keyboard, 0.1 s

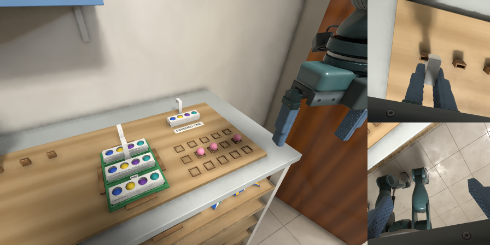R 222 195 235, 0 100 0, 99 0 12, 110. L -552 350 348, -4 100 6, 89 1 45, 13. Base. Camera 450, 0 58 81, 100 0 0

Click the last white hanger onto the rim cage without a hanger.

L> d19 r5 s3 i1 x5
